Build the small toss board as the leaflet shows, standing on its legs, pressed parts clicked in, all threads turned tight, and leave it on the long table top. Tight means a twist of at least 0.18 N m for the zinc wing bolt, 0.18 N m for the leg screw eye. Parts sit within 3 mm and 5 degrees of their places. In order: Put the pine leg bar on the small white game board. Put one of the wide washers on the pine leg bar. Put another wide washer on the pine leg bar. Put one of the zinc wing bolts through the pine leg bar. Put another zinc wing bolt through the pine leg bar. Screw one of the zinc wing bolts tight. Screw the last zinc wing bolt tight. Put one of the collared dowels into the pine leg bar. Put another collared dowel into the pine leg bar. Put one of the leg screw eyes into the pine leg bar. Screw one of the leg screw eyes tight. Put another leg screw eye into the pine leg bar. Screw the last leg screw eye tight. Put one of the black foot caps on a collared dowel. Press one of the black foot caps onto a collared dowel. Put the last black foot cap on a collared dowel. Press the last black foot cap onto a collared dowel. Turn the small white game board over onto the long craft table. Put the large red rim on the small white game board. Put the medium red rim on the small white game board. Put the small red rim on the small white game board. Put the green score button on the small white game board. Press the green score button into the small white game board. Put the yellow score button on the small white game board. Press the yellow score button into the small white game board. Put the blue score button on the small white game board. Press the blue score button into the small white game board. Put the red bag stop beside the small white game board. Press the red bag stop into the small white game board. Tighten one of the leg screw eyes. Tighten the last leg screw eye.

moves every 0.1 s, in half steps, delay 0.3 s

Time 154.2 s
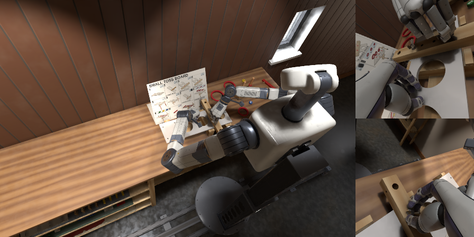C557 R584811458501600500430501428012t515533625i523560626m507560625r490540566l478539560e675747462 L547818461506599509442511419014t515468624i521439626m504439625r487438622l473436609e511755361

R492500503502612499500t503502499m499498499
R492502506502616499500t507504499
R495502511503618501500t511505500m498494498 Lt499506501
R496500501500620500500t511507499m499492497 Lt499506501
R492500498502620499500t513507499m500498499e412546378 Lt499505501
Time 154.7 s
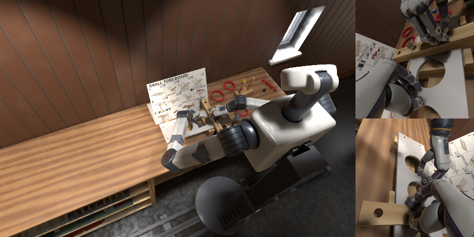C557 R583810456501600499401501517018t506529624i523561626m508565627r490540566l478539560e687759443 L547818461506599509442511419014t515468624i521439626m504439625r487438622l473436609e511755361

R492500506503612498500t514510498m500501500e405526414 Lt499504502
R495500511503596498500t501502500i499499500e411512439 Lt500505502
R502502511502570499500t496498501m500501501e431504457
R502502503502534499500i500498499
Rt497498500 Lt498507502
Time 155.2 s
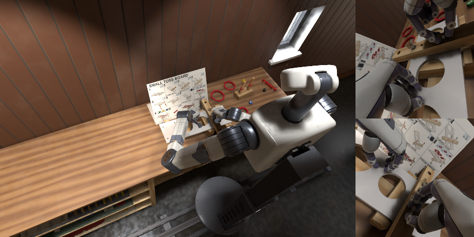C557 R581810457500600499463501593010t520535624i524561626m506560625r490540566l478539560e671772413 L547818460506599509442511419012t515466623i521439626m504439625r487438622l473436609e511755361

hold
R494500502499500498500
hold
R497502502
hold
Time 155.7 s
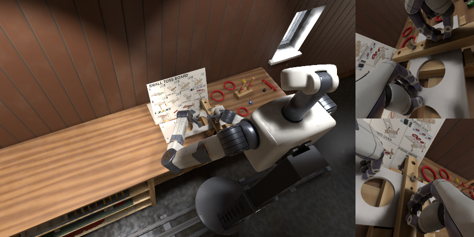C557 R582810458500600500494500600012t516533624i524561625m506561626r490540566l478539560e662773407 L547818461506599509442511419013t515467625i521439626m504439625r487438622l473436609e511755361

Ri500498500
R498502501
hold
Ri499498499
Lt499507501
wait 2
R498502501500482500500
R500502500500462500500
R500500500498440501500
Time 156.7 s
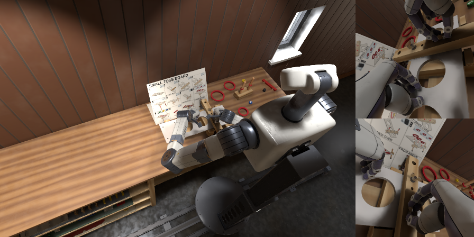C557 R582810458500600500494500600013t516533624i523561625m506561626r490540566l478539560e662773407 L547818461506599509442511419014t515468624i521439626m504439625r487438622l473436609e511755361

R499494498498428501500i500497499e570488562
R499482498500442500500i500495499
R500472500500468500500
R498472501498488501500
R499480503
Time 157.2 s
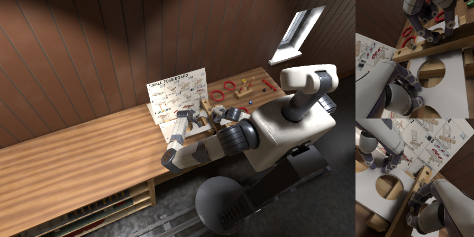C557 R582810458501600500453500588013t516533624i524562626m506561626r490540566l478539560e672772415 L547818461506599509442511419014t515468624i521439626m504439625r487438622l473436609e511755361

R499490503i500502500
hold
Ri500502501
hold
hold
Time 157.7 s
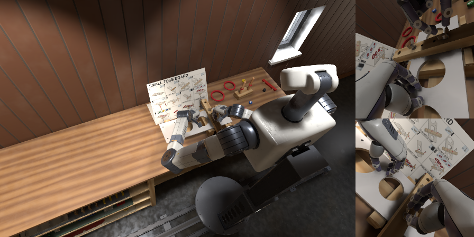C557 R582804457500600500445500584012t516533624i524559625m506561626r490540566l478539560e676771420 L547818461506599509442511419014t515468624i521439626m504439625r487438622l473436609e511755361

R498502504500468500500
R499502503500436500500
R502500503500410500500 Lt498506501
R501500502498396501500
R502500503498388501500
R502500503497388499500 Lt499506501
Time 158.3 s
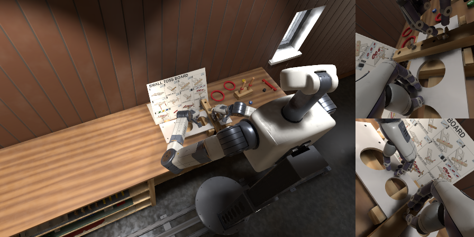C557 R582804457501600500424500565012t515533624i524560626m506561626r490540566l478539560e680769426 L547818461506599509442511419013t515467624i521439626m504439625r487438622l473436609e511755361

R502500503497388499500
R503500505498388501500
R503502505497390502500e446460560
R501504504496400501500
R499512503496434501500
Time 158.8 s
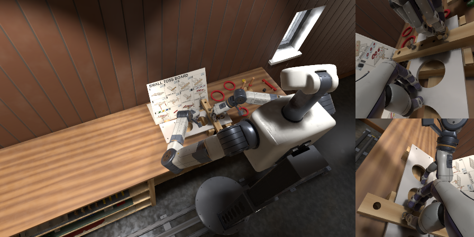C557 R583804457501600501404502472012t515533624i524560626m506561626r490540566l478539560e686752454 L547818461506599509442511419014t515468624i521439626m504439625r487438622l473436609e511755361

R497522502498470501500
R498530501500496500500
R498528501500516500500 Lt498505502
R498518501499552498500
R498508501499586498500
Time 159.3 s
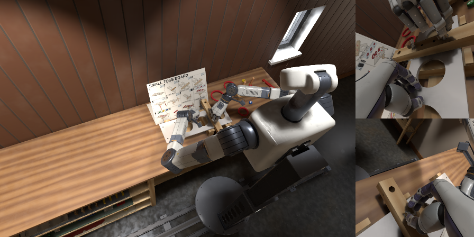C557 R583807458500600500436500424012t515533624i524560626m506561626r490540566l478539560e675746463 L547818461506599509442511419013t515468624i521439626m504439625r487438622l473436609e511755361

R496502501500604500500
R496502501501608502500
R494500502501598502500
R493500504501582502500m500497499 Lt499506501
R496502508502554499500t507504500m499494498
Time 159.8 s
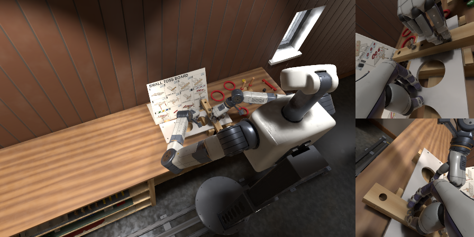C557 R583811457501600499403501475015t513532624i524560626m506563626r490540566l478539560e684751457 L547818461506599509442511419013t515467624i521439626m504439625r487438622l473436609e511755361

R498502501500524500500t508506500m499492497
Rt509507500m499491497
Rm499493497
Rt508507499m500496498
Rt508496499i500510500m500509499
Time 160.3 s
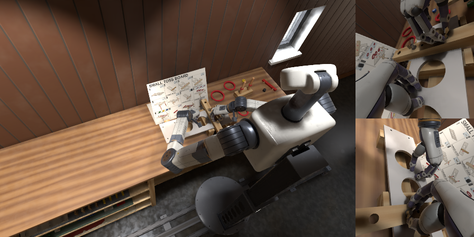C557 R583810458500600500403500524016t512530625i524560626m506562626r490540566l478539560e688759443 L547818461506599509442511419014t515468624i521439626m504439625r487438622l473436609e511755361

R493502493499496498500t509493499i500511500m500514500
R493502493499492498500t509492499m500515501
R494502492497488499500t509492499
R498500497498488501500m500502501
R499502503500488500500t497499500 Lt499505502
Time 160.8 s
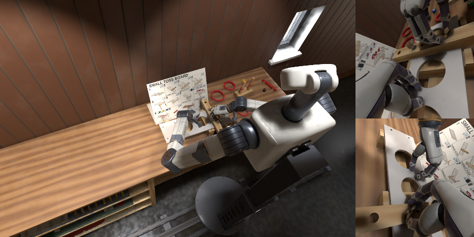C557 R583810458501600501403500523027t514526624i524569626m506568624r490540566l478539560e688759443 L547818461506599509442511419014t515468624i521439626m504439625r487438622l473436609e511755361

R499502503500488500500t494501501
R499502503500488500500
R499498503500488500500
R499492503500490500500t499500500 Lt499506501
R498482504497490499500
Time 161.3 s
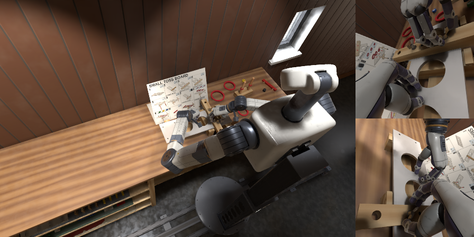C557 R583810457500600500401500513035t517522624i524571626m506572625r490540566l478539560e688758446 L547818461506599509442511419013t515467625i521439626m504439625r487438622l473436609e511755361

R496470505497488499500
R492460513500478500500
R488460522500456500500
R486466533499434498500e465454564 Lt499506501
R483480540499422498500e448458559
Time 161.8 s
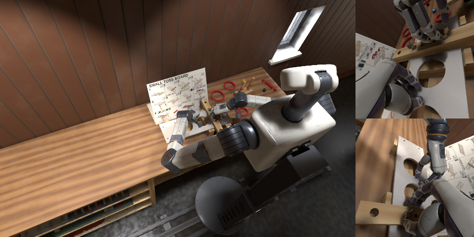C557 R583805458500600500400500502034t515522624i524571626m506572625r490540566l478539560e688755450 L547818461506599509442511419013t515467624i521439626m504439625r487438622l473436609e511755361

R482492541497418499500e432466550
R480498542498416501500
R482500541498416501500
R480500539498414501500
R482508538499416498500
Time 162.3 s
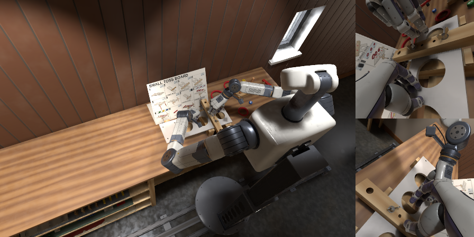C557 R579799466501600500417501444034t515522624i524571626m506572625r490540566l478539560e678745464 L547818461506599509442511419013t515468624i521439626m504439625r487438622l473436609e511755361

R480518539500416500500
R483526535500424500500
R487526528500442500500
R493520519502466499500
R498512511502484499500
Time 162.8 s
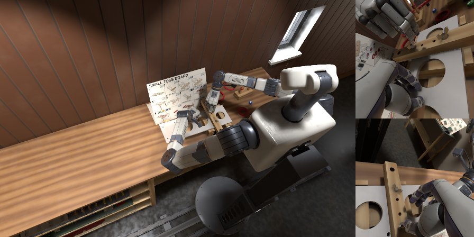C557 R575801475500600499477499403034t515522624i524571626m506572625r490540566l478539560e652737470 L547818461506599509442511419013t515468624i521439626m504439625r487438622l473436609e511755361

hold
hold
hold
R497512502
R496524501
